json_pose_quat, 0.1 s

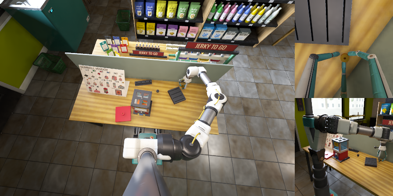R 641 -380 12, 0 0 -100, 100 -6 0, 33, tips 0 -23 200, 20 11 200, -20 11 200. Base. Camera 58 -7 1126, 36 2 -93, 3 -100 -1
{"arm": {"position": [0.641, -0.380, 0.012], "rotation": [0.001, -0.728, -0.685, 0.002], "gripper": 0.033, "thumb": [0.000, -0.023, 0.200], "index": [0.020, 0.011, 0.200], "middle": [-0.020, 0.011, 0.200]}, "base": [0.000, 0.000, 0.000]}

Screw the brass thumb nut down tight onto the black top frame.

{"arm": {"position": [0.645, -0.380, 0.012], "rotation": [0.002, -0.734, -0.679, 0.002], "index": [0.020, 0.012, 0.200], "middle": [-0.020, 0.012, 0.200]}}
